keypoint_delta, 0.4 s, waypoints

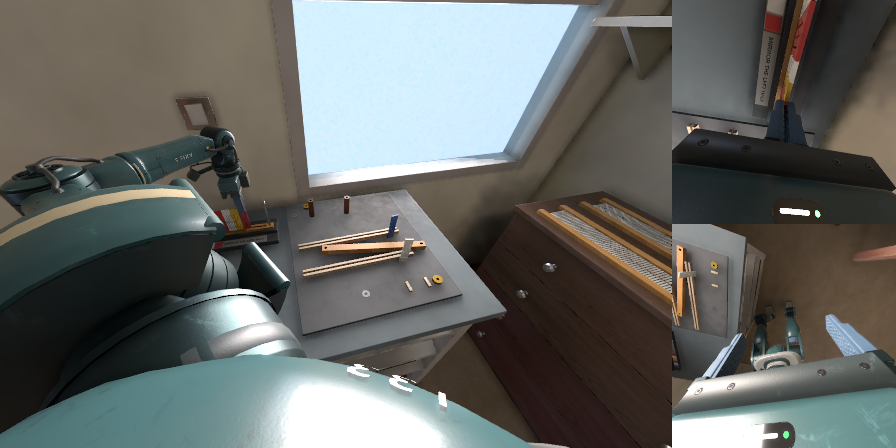R 363 77 56, 0 100 0, 68 0 -73, 110. L -292 425 546, -1 100 -1, -21 0 98, 3. Base. Head 47 42. Camera 549, 0 67 74, 100 0 0

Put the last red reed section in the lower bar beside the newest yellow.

R500500500 L499507499501499496499499505 B500500500
